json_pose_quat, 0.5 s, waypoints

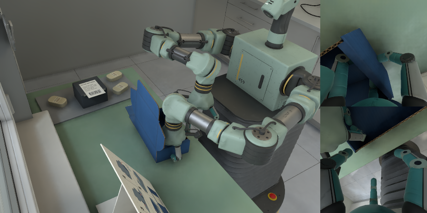R 391 30 94, 12 9 -99, -92 -37 -14, 107, tips 0 -62 147, 53 31 147, -53 31 147. L 510 47 8, 0 0 -100, 9 100 0, 10, tips 0 16 132, 10 -6 130, -9 -7 130. Base. Camera 955 639 839, -43 -65 -63, -85 52 4
{"right": {"position": [0.391, 0.030, 0.094], "rotation": [0.072, -0.828, 0.556, -0.023], "gripper": 0.107, "thumb": [0.000, -0.062, 0.147], "index": [0.053, 0.031, 0.147], "middle": [-0.053, 0.031, 0.147]}, "left": {"position": [0.510, 0.047, 0.008], "rotation": [0.001, -0.046, -0.999, 0.001], "gripper": 0.010, "thumb": [0.000, 0.016, 0.132], "index": [0.010, -0.006, 0.130], "middle": [-0.009, -0.007, 0.130]}, "base": [0.000, 0.000, 0.000]}

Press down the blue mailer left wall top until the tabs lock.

{"right": {"position": [0.396, 0.032, 0.070], "gripper": 0.108, "index": [0.052, 0.031, 0.147], "middle": [-0.053, 0.032, 0.146]}, "left": {"gripper": 0.000, "thumb": [0.000, 0.012, 0.130], "index": [0.011, -0.003, 0.130], "middle": [-0.009, -0.003, 0.128]}}
